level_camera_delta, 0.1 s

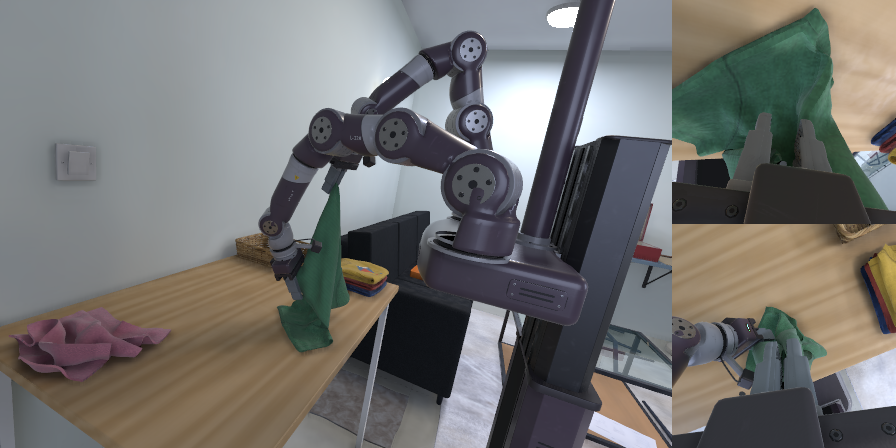R -8 82 909, -30 93 23, 62 1 78, 7. L -50 374 850, 37 90 24, 21 -33 92, 24. Base. Camera 463, 3 19 98, 99 -14 0

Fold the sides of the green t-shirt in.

R500500500500500500498 L501500499500500500493 B500500500
